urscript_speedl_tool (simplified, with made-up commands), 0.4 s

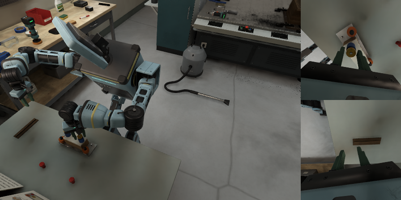R -721 823 797, 0 100 1, -23 1 -97, 37. L -375 875 591, 0 100 -1, -93 0 -38, 37. Base. Camera 994, 1 71 71, 100 -1 0

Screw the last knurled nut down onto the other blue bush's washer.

right: speedl(in_tool([0.000, 0.000, 0.000, 0.00, 0.00, 0.00]), a=5)
right: rq_move(169)
left: speedl(in_tool([0.001, 0.002, 0.000, 0.00, 0.00, -1.28]), a=5)
left: rq_move(169)
set_base([0.000, 0.000, 0.000])
